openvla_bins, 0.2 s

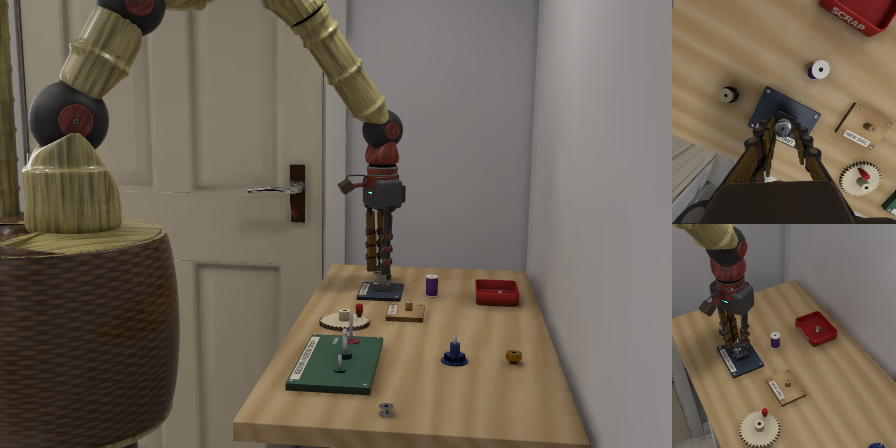R 95 81 1698, 0 98 19, 37 17 -91, 27. Base. Camera 453, 0 -98 -18

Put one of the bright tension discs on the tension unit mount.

128 127 128 128 128 128 72 128 128 128
